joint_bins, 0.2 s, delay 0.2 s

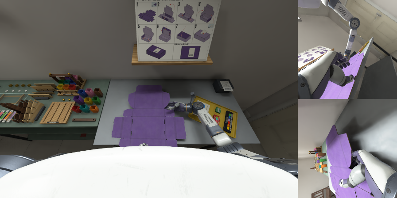R joints 10 26 -20 68 103 -62 27, 480 -131 878, -23 97 3, 72 19 -67, 70, tips 15 5 125, 21 89 125, 4 89 125, -12 90 122, -28 92 108. L joints -34 34 -41 103 -17 30 0, 178 16 852, 49 -58 -65, -19 66 -73, 33, tips 15 -23 124, 21 -70 125, 4 -71 125, -12 -72 122, -28 -74 109. Torso joints 850. Base. Head 0 57. Camera 120 0 1547, 54 0 -84, 0 -100 0

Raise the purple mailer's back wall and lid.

128 128 128 128 128 128 128 185 128 128 128 128 128 128 128 128 128 128 128 128 128 128 128 126 124 129 139 115 104 114 86 128 128 128 128 128 128 128 128 128 128 128 128 128 128 128 128 128 128 128 128 128
